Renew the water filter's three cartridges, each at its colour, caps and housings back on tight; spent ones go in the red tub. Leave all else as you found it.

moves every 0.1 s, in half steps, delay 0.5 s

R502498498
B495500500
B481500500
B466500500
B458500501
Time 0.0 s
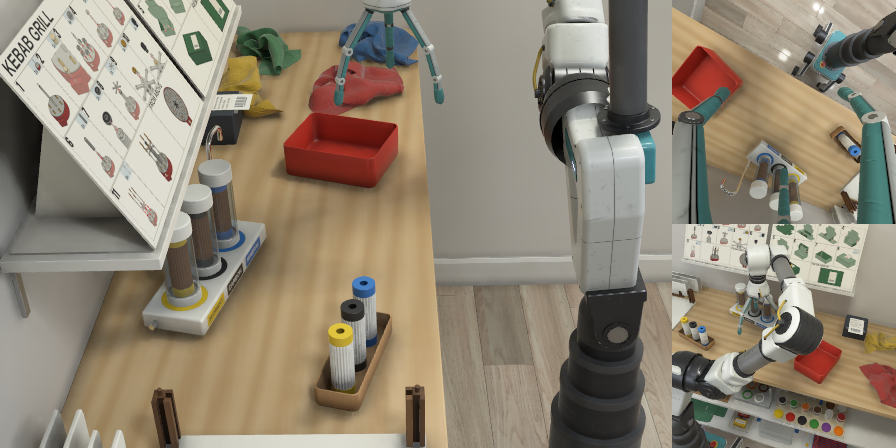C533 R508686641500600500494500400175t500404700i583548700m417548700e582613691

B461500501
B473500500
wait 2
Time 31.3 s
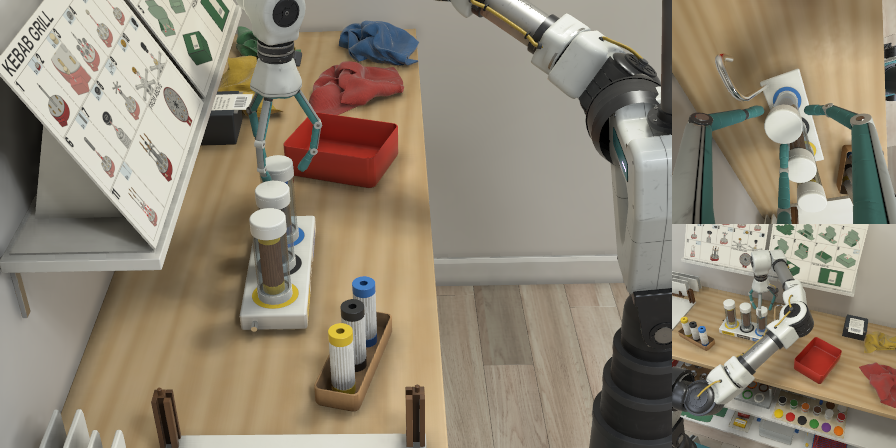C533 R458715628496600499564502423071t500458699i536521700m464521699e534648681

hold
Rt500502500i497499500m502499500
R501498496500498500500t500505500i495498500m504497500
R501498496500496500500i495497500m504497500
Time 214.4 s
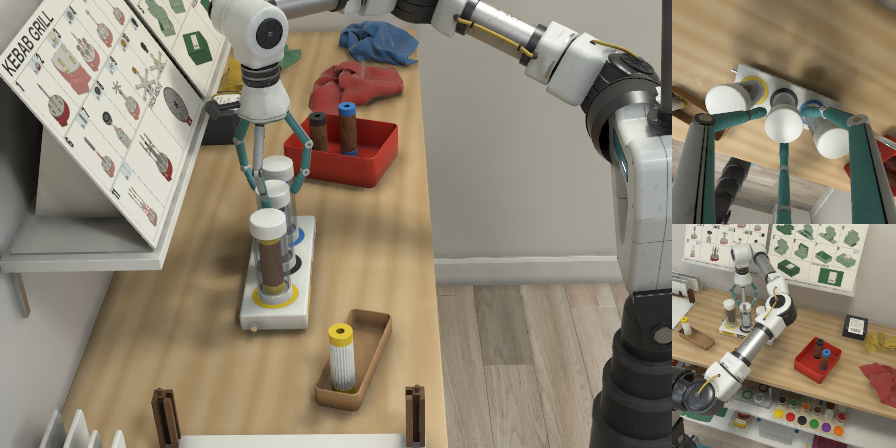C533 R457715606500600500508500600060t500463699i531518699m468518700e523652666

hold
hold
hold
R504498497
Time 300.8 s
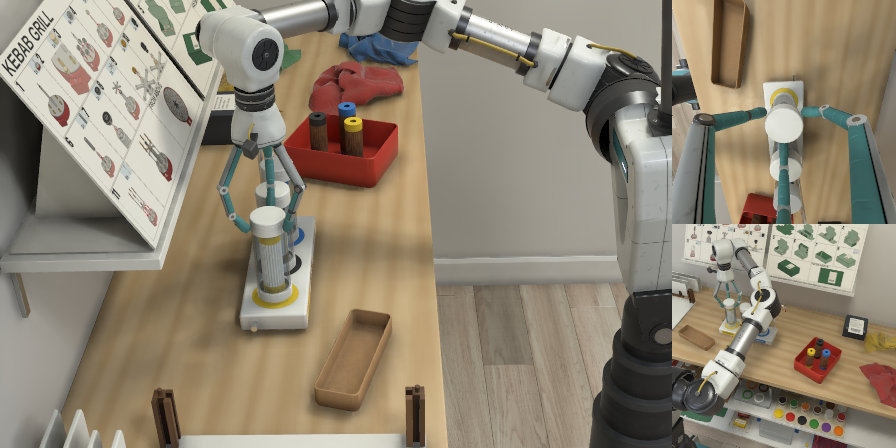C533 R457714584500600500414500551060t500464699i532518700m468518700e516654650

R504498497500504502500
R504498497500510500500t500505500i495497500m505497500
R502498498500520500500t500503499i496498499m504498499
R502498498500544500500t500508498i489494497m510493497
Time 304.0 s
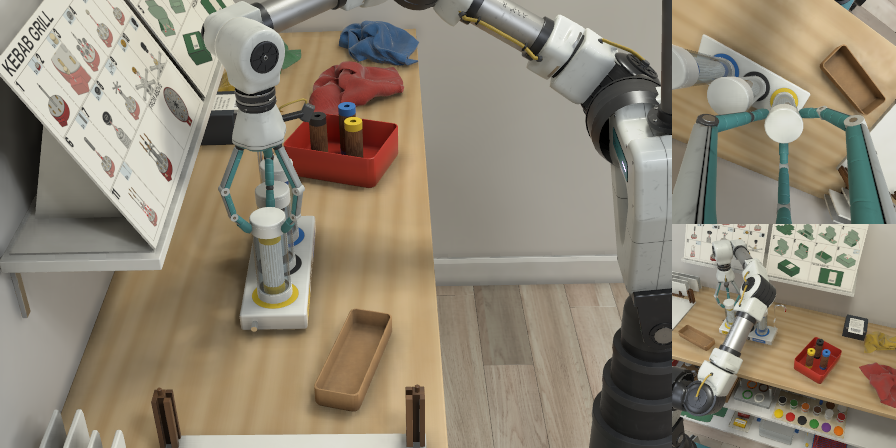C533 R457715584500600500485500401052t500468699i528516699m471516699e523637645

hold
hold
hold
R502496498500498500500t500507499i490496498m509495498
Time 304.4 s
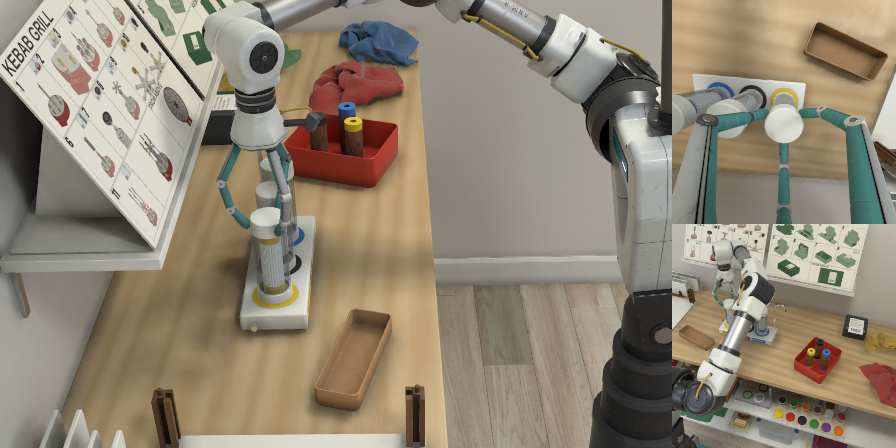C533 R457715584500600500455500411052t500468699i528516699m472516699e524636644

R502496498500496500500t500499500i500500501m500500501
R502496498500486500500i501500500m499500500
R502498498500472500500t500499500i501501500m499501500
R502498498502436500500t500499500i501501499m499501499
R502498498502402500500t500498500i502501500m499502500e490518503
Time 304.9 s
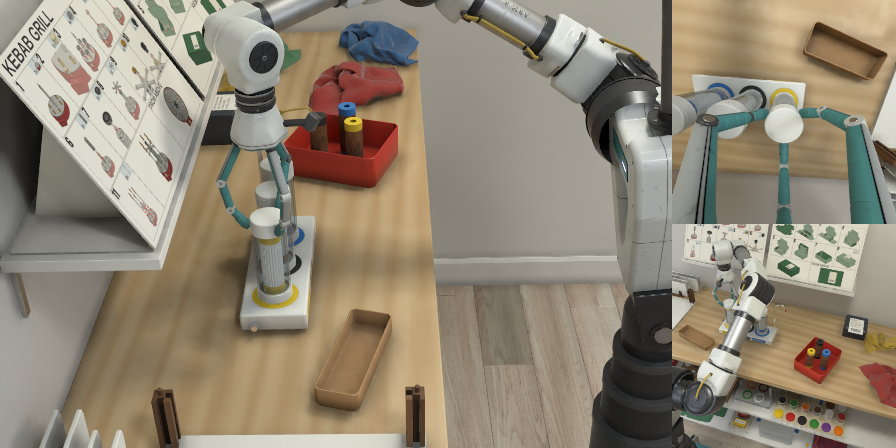C533 R457715584500600500455500411052t500468699i528516699m472516699e524636644

R502498498500378500500m499501500
R504500497500370500500
R504498497500366500500
R502498498500366502500
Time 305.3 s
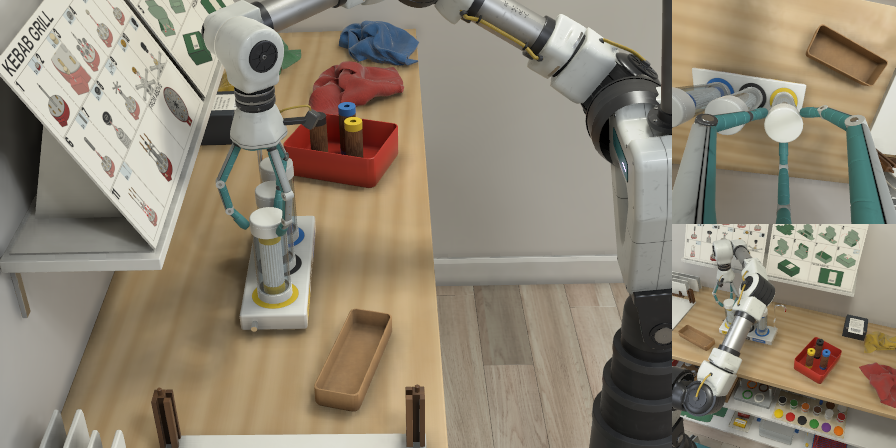C533 R457715584500600500464500407057t500465699i530517700m469517700e524636645

R502498498500366500500
R502498498500366500500e491522507
R502498498502364500500
R504498497502364502500
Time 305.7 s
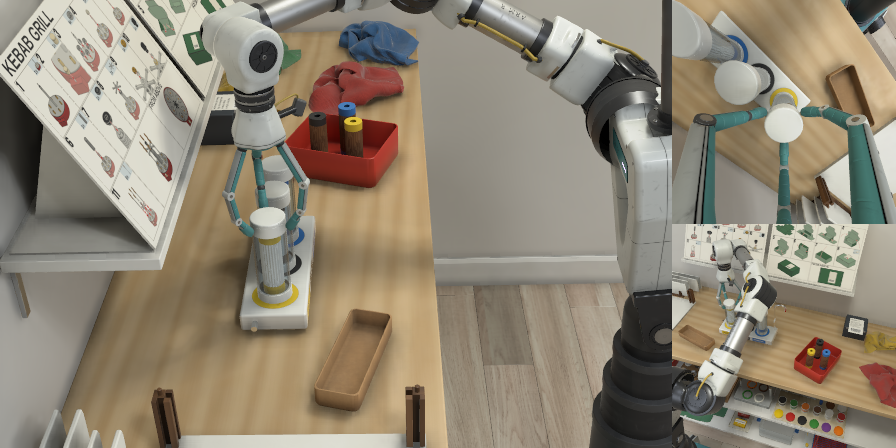C533 R457715584500600500531500405060t500464699i531518700m469518700e522639646

R504498497500364502500
R502498498500366500500
R502498498500366500500
R502496498500366500500e492516501
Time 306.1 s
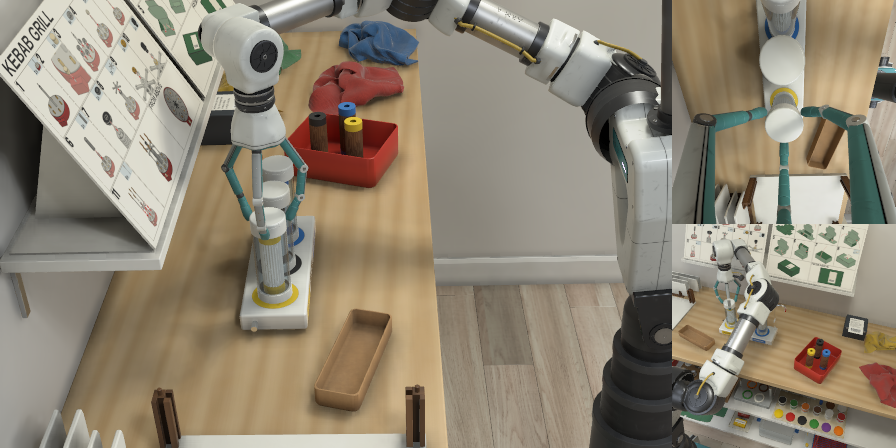C533 R457715584500600500589500454060t500464699i531518700m469518700e520643648

R504498497500366500500
R504496499500364500500
R504498497500364500500
R502498498500364500500
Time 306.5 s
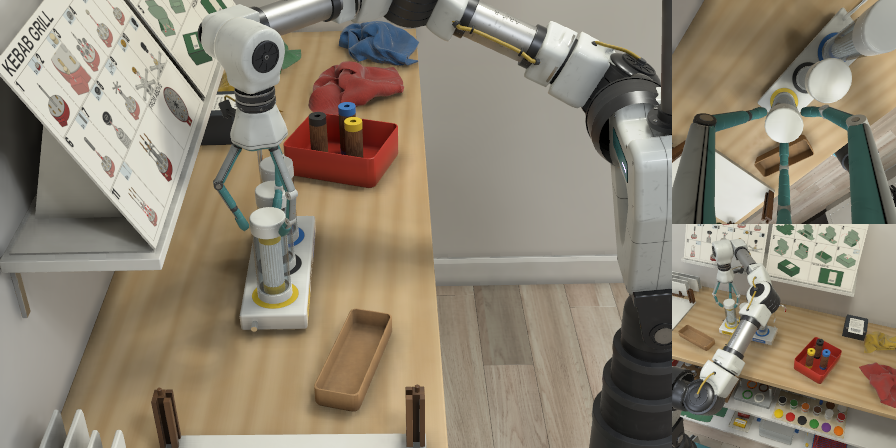C533 R457715584500600500595500531060t500464699i531518700m469518700e519646649

R502500498500366500500
R502498498500366502500
R502498498500366502500e494514501
R502498498500366500500
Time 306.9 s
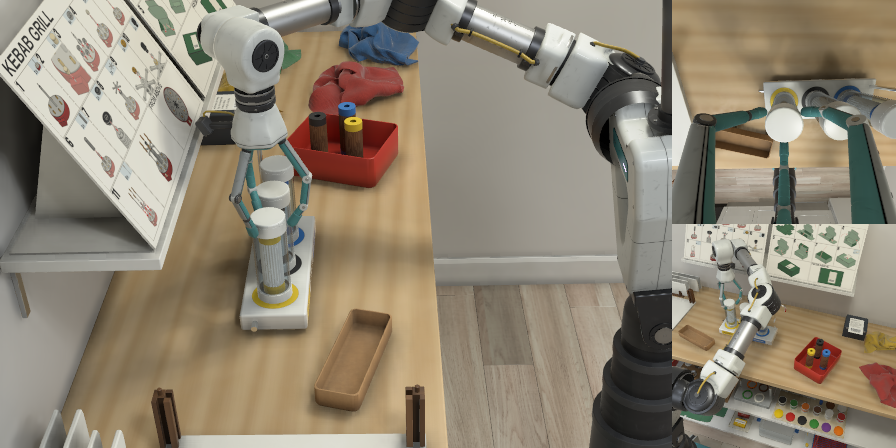C533 R457715584500600500546500589060t500464699i531518700m469518700e518649650

R502496498502366500500
R502498498502372500500
R504498497500408500500
R504498497500450500500
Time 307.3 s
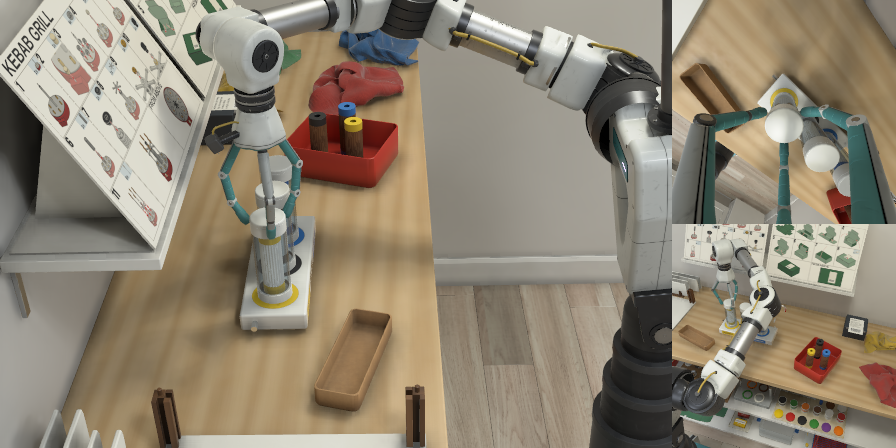C533 R457715584500600500470500595060t500464699i531518700m469518700e517652650

hold
hold
hold
R502498498
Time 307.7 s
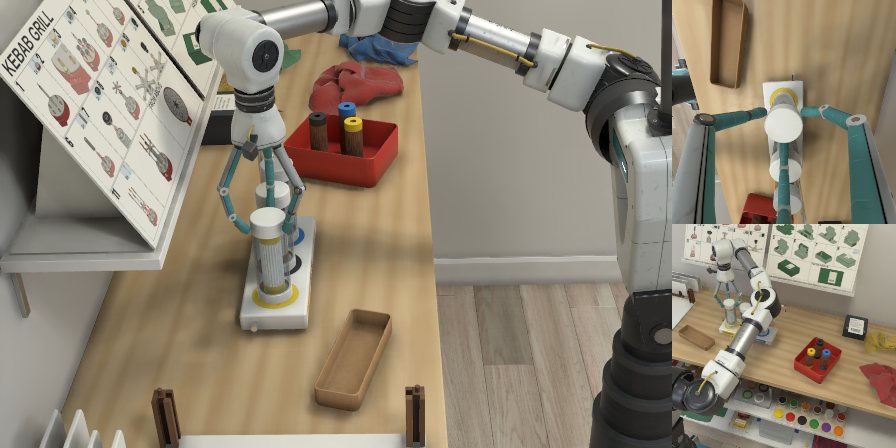C533 R457715584500600500413500549060t500464699i531518700m469518700e516654650

Rt500504501i495497500m504497500
R502498498500502500500
R502498498500506500500t500505500i495497500m504497500
R502498498500514500500t500506498i493496498m507496498
R502498498500530500500t500515496i481489494m519489495
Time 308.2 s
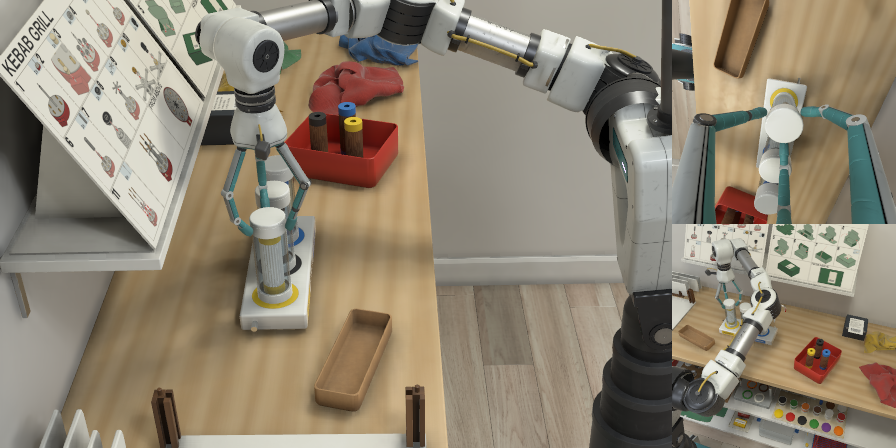C533 R457715584500600500407500536060t500464699i531518700m469518700e516655650

R502498498500554500500t500524493i469483489m530482490
R504498497500584500500t500526492i467482488m532480488e501490496
R504498497500610502500
R502498498500628502500t500524493
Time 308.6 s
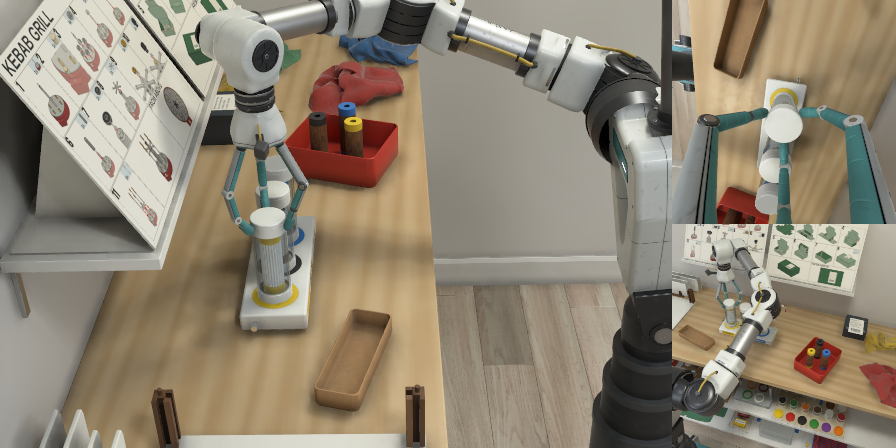C533 R457715584500600500407500538054t500467700i529516700m470517700e516655650

R502498498500636500500i467483488
R502498500500638500500m531479488
R502496498500640500500e505484495
R504496497500640500500
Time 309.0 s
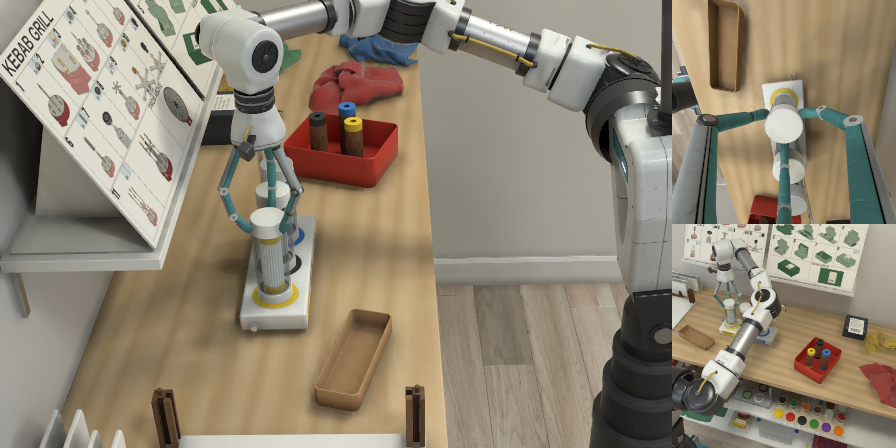C533 R457715584500600500425500567051t500469699i528515699m472517699e516654650

R504496497500640500500
R504498497500640500500
R504498497500640502500
R504498497500640502500
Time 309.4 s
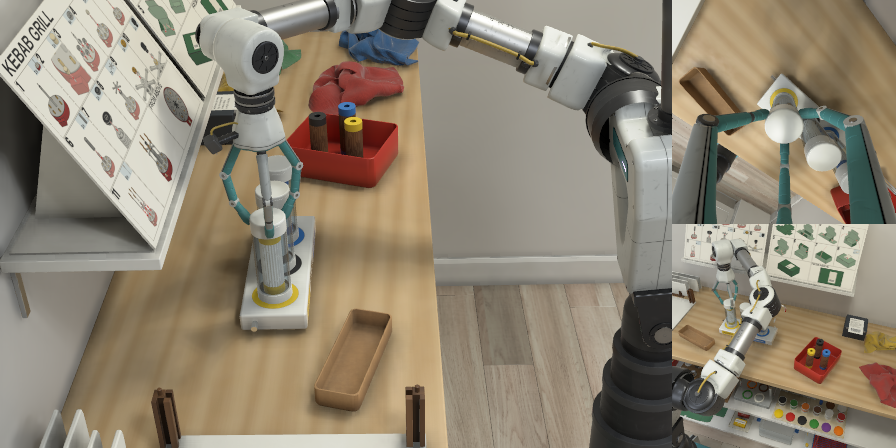C533 R457715584500600500493500600051t500469698i527516699m472517699e517652650

R504496497500640502500e507482495
R504496497500640500500
R504496497500640500500i467484488m530478488
R504496497500640500500
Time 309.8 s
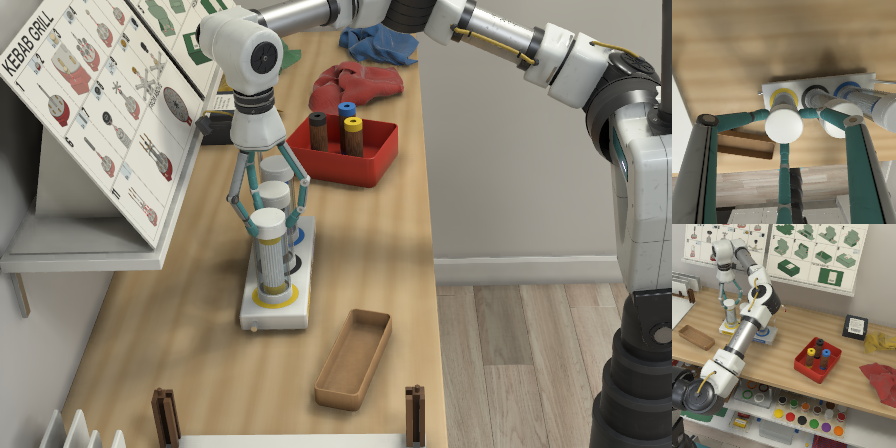C533 R457715584500600500568500573051t500469698i527516699m472517699e518649649

R503498495500640502500e507482491
R501498496500640502500
R501496496500640502500
R501496496500632500500
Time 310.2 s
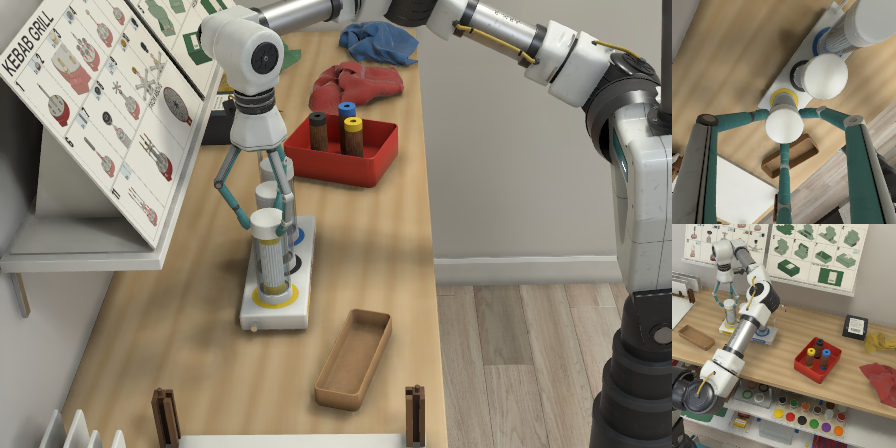C533 R457715584500600500600500501051t500469699i528515699m472517699e519646649

R502496498500618500500e509482491
R502496498500600500500
R502496498500584500500i465487488m528477489
R504496497500562500500
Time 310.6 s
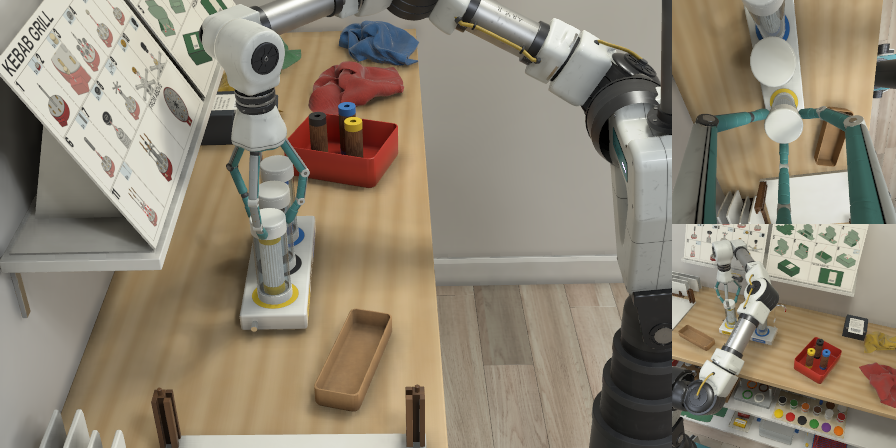C533 R457715584500600500570500428051t500468699i527516699m472516699e521642648

Ri462491488m525474489
Ri459495488m521471490
R506496497500508500500i457498488m520468489
Ri457499488m520467489
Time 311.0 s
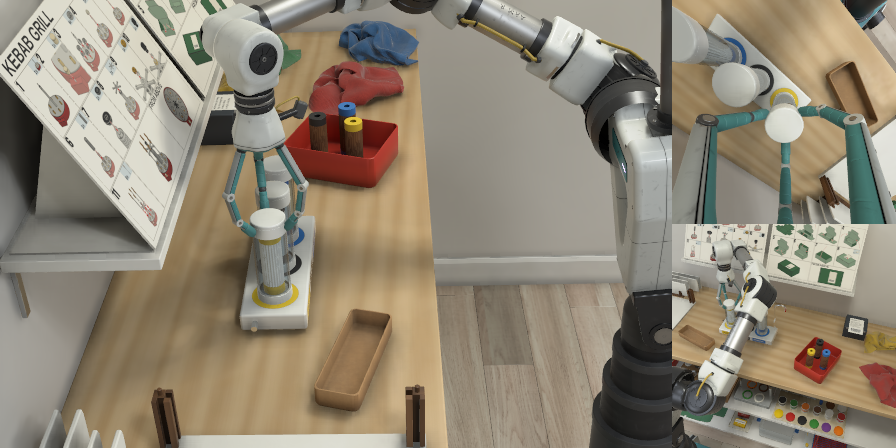C533 R457715584500600500511500401051t500468699i530513699m474518699e522639646

Ri456500488m519466489
Rt500518495i468494491m519478492
Rt500506499i489499498m505491498
Rt500499500i500501500m499500500
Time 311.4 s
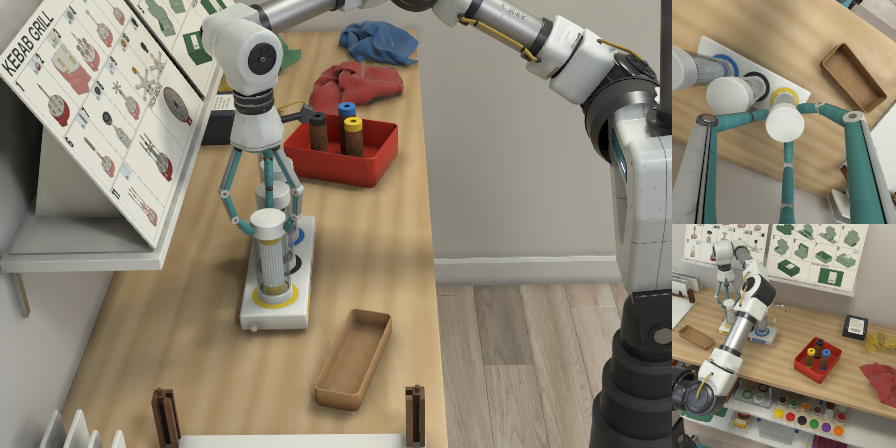C533 R457715585500600500492500400051t500469698i532509699m478521699e523638645

Rt500499500i501501500m498500500
R506496497t500499500i501502500m498500500
Rt500499500i502502500m499500500
Rt500498500i502502500m498501500
Rt500498500
R502498498t500499500i501501500m498500500
Ri499504500m496498500
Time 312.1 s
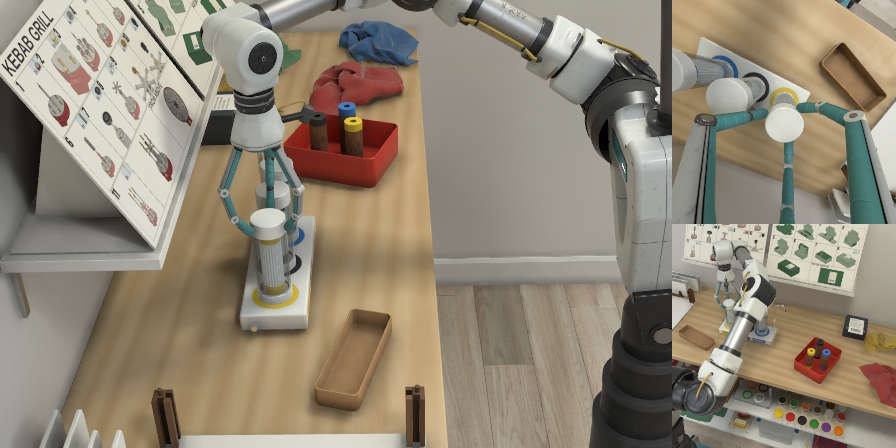C533 R457715584500600500491500400056t500466699i534509699m476523699e523638645

R502496498t500499500i498506500m495496500
R502482498t500499501
R504466497i499503501m498498501
R504454497i499502500
R504452497m499499500
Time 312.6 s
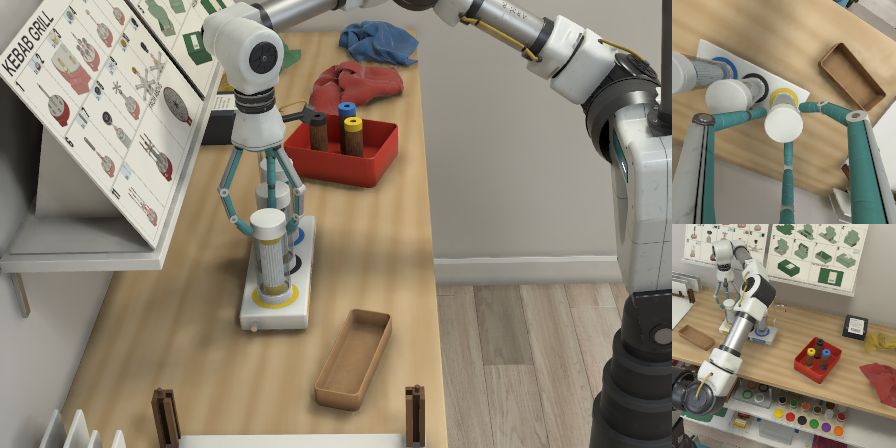C533 R457715584500600500490500401061t500464699i536511699m473524699e523638645

R502466498
R502480498
hold
hold
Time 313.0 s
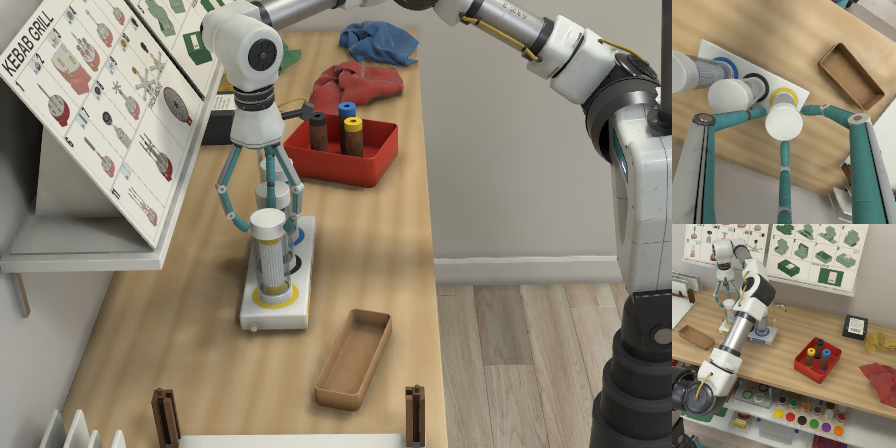C533 R457713584500600500490500401063t500462700i534518699m468520699e523637645

hold
B499500500
B490500500
B475500500
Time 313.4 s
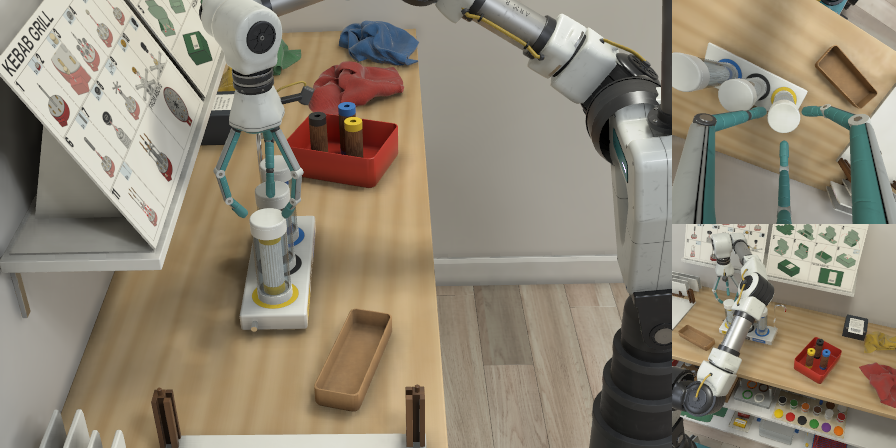C533 R457707584500600500490500401063t500462700i533519699m467519699e524635644

B463500500
B460500500
B468500500
B483500500
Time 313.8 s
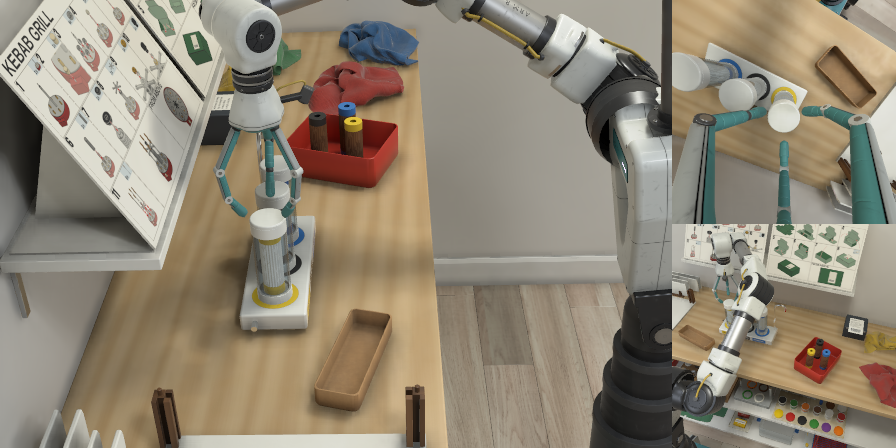C533 R457707584500600500490500401063t500462700i533519699m467519699e524635644

hold
hold
hold
hold
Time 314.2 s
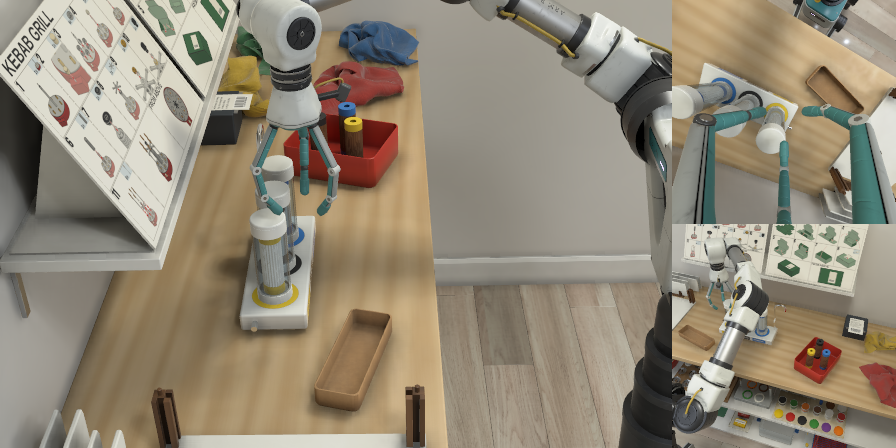C533 R473706584500600500490500401063t500462700i533519699m467519699e537635644

hold
hold
R520500501503494508500t500502500i498499500m501499500
R539504507504486514500t500505500i496498500m504498500
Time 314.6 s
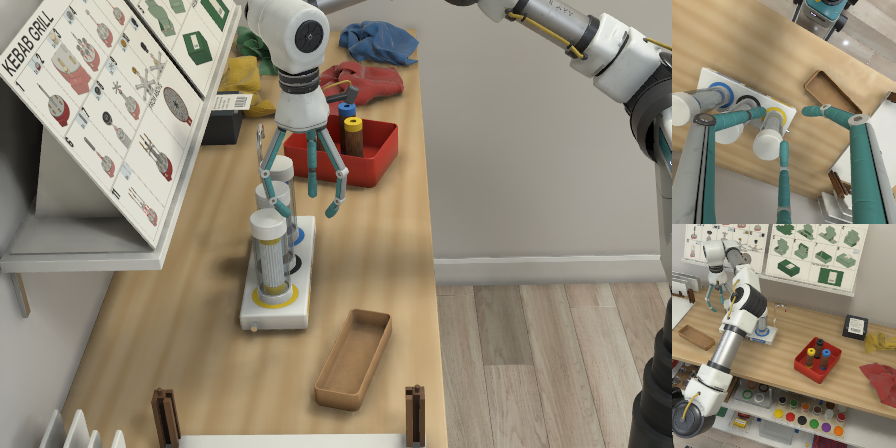C533 R474707584500600500490500401063t500462700i533519699m467519699e541635643

R550524525507478523500t500505500
R549546550508472529500t500505500i496498500m504498500
R536570570511468533500t500505500i496498500m504497500
R523582579511468533500t500505500i496498500m504497500
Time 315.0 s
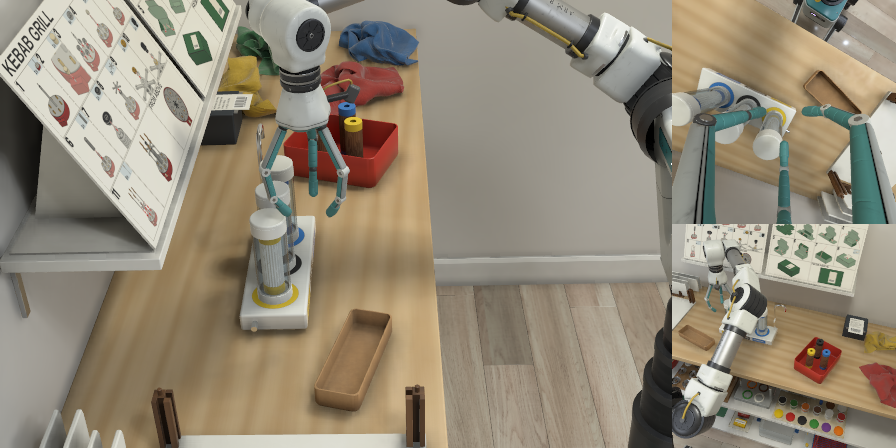C533 R474707583500600500490500401063t500463700i533519699m467519699e541635643

R514588583511468533500t500505500i496498500m504497500
R508590586511468533500t500505500i496498500m504498500e530538599
R508590586511466533500t500505500i496498500m504498500e531552603
R508590588511466535500t500505500i496498500m504498500e530574611
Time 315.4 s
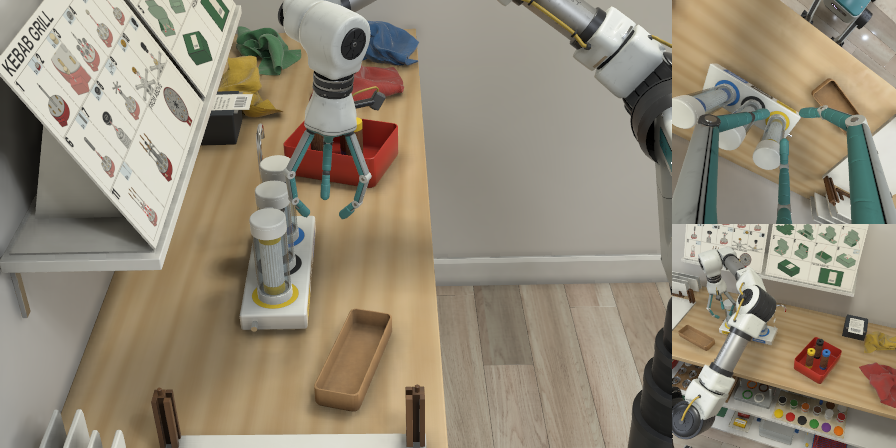C533 R480712589486599503502504400052t500469700i528516699m472517699e547631653

R508592588511466535500t500505500i496498500m504498500e534588612
R508590584511468535500t500505500i496498500m504498500e538600612
R503592574511468535500t500505500i496498500m504498500e539606602
R495590563511470533500t500505500i496497500m504498500e534602582
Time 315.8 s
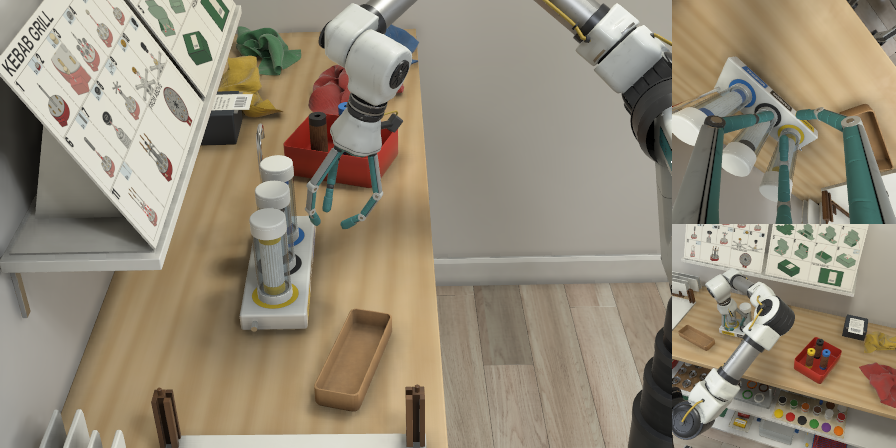C533 R481727604466594504520511403039t500476700i523514699m477513699e554632669

R490576542510476525500t500505500i497497500m504498500
R489556522506484517500t500505500i496498500m503498500
R493530505t500505500i496498500m503498500
Rt500505500i496498500m503498500
